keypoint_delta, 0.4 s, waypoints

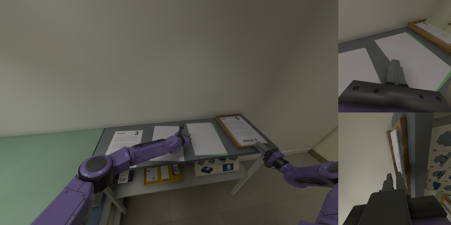R 572 598 461, -24 7 97, 2 100 -7, 13. L 130 578 520, 53 47 70, 80 0 -60, 0. Base. Camera 1509, 0 59 81, 100 0 0

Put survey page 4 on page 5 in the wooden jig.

R481498469503502501503502500 L480493478490505505489505503 B500500500
